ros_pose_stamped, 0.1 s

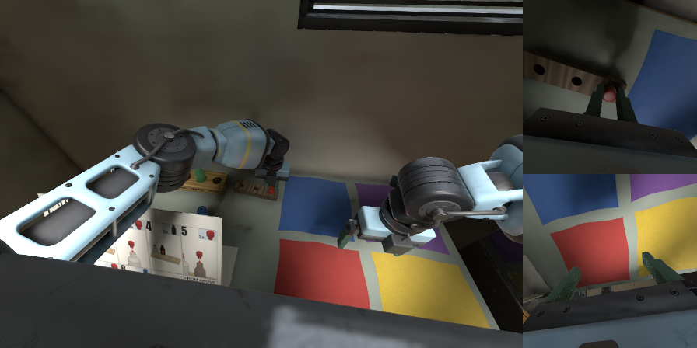R 330 -205 983, 0 0 -100, 0 -100 0, 110. L 573 34 842, -1 -1 -100, 0 -100 1, 23. Base. Head 8 48. Camera 132 11 1408, 66 9 -74, 14 -99 0
right_pose: {position: {x: 0.3298, y: -0.2046, z: 0.9825}, orientation: {x: -1.000, y: 0.000, z: -0.002, w: 0.000}}
right_gripper: {position: 0.1100}
left_pose: {position: {x: 0.5729, y: 0.0341, z: 0.8425}, orientation: {x: 1.000, y: -0.001, z: -0.004, w: 0.005}}
left_gripper: {position: 0.0227}
base: {forward: 0.0000, left: 0.0000, turn_left: 0.000}
head: {pan: 0.139, tilt: 0.836}

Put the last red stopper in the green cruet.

right_pose: {position: {x: 0.3299, y: -0.2046, z: 0.9827}, orientation: {x: -1.000, y: 0.000, z: -0.002, w: 0.000}}
left_pose: {position: {x: 0.5729, y: 0.0341, z: 0.8475}, orientation: {x: 1.000, y: -0.001, z: -0.004, w: 0.004}}
left_gripper: {position: 0.0005}
